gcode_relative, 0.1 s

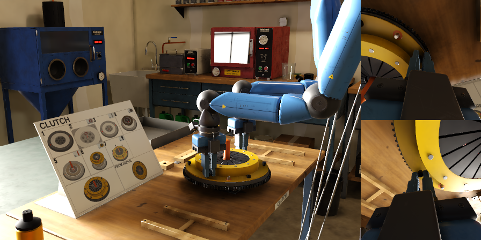R 337 -186 902, 0 0 -100, 86 51 0, 12. L 466 44 904, 0 0 -100, 93 37 0, 11. Base. Camera 516 1194 1343, 3 -97 -23, -100 -3 -1

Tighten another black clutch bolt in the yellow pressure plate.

T1 G91 G1 X-1.8 Y-0.3 Z0.0 A-0.1 B0.0 C-12.8 S0.0
T2 G91 G1 X1.8 Y0.2 Z-0.5 A0.0 B0.0 C-12.8 S0.0
